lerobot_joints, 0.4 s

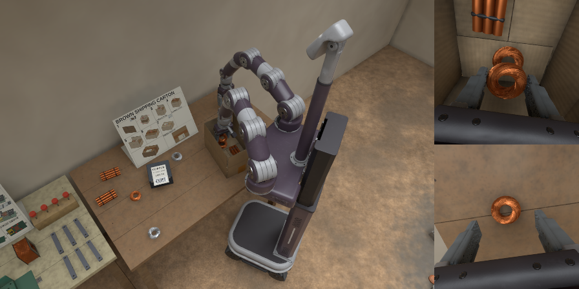R joints 26 61 7 77 1 35 -4, 495 -404 74, 0 1 -100, 39 92 1, 83. L joints -44 47 21 87 -3 18 9, 389 -128 78, 10 -8 -99, 61 79 0, 58. Torso joints 772. Base. Camera -106 933 1494, 28 -55 -78, -90 -44 -1
{"right_j1.pos": 26.3, "right_j2.pos": 60.6, "right_j3.pos": 7.2, "right_j4.pos": 77.1, "right_j5.pos": 0.9, "right_j6.pos": 35.3, "right_j7.pos": -3.9, "right_grip.pos": 89, "left_j1.pos": -44.3, "left_j2.pos": 47.3, "left_j3.pos": 20.8, "left_j4.pos": 86.5, "left_j5.pos": -2.6, "left_j6.pos": 17.9, "left_j7.pos": 8.8, "left_grip.pos": 62, "t1.pos": 772.4, "forward.pos": 0.0, "left.pos": 0.0, "turn_left.pos": 0.0}

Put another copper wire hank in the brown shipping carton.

{"right_j1.pos": 26.3, "right_j2.pos": 60.4, "right_j3.pos": 7.5, "right_j4.pos": 77.3, "right_j5.pos": 0.6, "right_j6.pos": 34.5, "right_j7.pos": -3.5, "right_grip.pos": 89, "left_j1.pos": -44.2, "left_j2.pos": 51.7, "left_j3.pos": 21.9, "left_j4.pos": 83.8, "left_j5.pos": -3.2, "left_j6.pos": 14.8, "left_j7.pos": 9.3, "left_grip.pos": 53, "t1.pos": 772.5, "forward.pos": 0.0, "left.pos": 0.0, "turn_left.pos": 0.0}
